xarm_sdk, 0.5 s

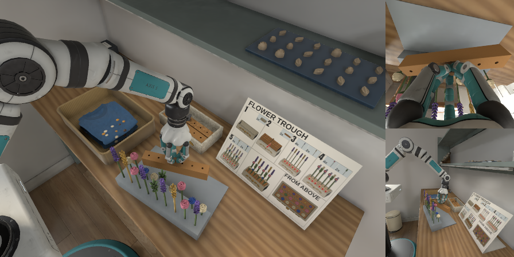R 577 -38 155, -22 -12 -97, -50 -84 22, 11, tips 0 -7 146, 11 -2 146, 11 13 146, -10 13 146, -9 -1 147. Base. Camera 294 -403 847, 47 46 -76, 72 -70 2
arm.set_servo_cartesian([577.0, -37.6, 154.5, 167.4, 6.9, -32.3])
arm.set_gripper_position(58)
arm.move_thumb(0.0, -7.3, 145.7)
arm.move_index(10.5, -2.3, 146.1)
arm.move_middle(10.9, 12.8, 145.9)
arm.move_ring(-9.8, 12.8, 145.7)
arm.move_little(-9.2, -0.9, 147.4)
base.move(0.0, 0.0, 0.0)

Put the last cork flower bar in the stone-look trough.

arm.set_servo_cartesian([612.6, -26.3, 165.4, 169.6, 3.6, -11.4])
arm.set_gripper_position(0)
arm.move_thumb(0.0, 3.6, 138.8)
arm.move_index(-7.3, 1.8, 134.3)
arm.move_middle(-1.0, 0.2, 136.3)
arm.move_ring(0.1, 0.2, 136.9)
arm.move_little(12.8, 2.1, 132.4)
base.move(-0.2, -0.2, 0.0)
